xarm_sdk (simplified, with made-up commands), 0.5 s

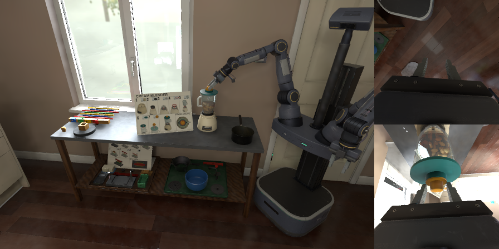R 510 -513 333, 56 -35 -75, 54 84 1, 50. L 334 323 147, 3 0 -100, -9 100 0, 46. Base. Camera 1348 659 811, -43 -77 -48, -87 49 0
right.set_servo_cartesian([510.4, -513.1, 333.1, 179.6, 41.5, 147.1])
right.set_gripper_position(383)
left.set_servo_cartesian([334.0, 322.9, 146.8, 180.0, 1.7, -174.6])
left.set_gripper_position(359)
base.move(0.0, 0.0, 0.0)

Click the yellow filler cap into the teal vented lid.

right.set_servo_cartesian([489.5, -499.1, 368.0, 180.0, 41.9, 147.3])
left.set_servo_cartesian([333.9, 322.8, 146.9, 180.0, 1.7, -174.6])
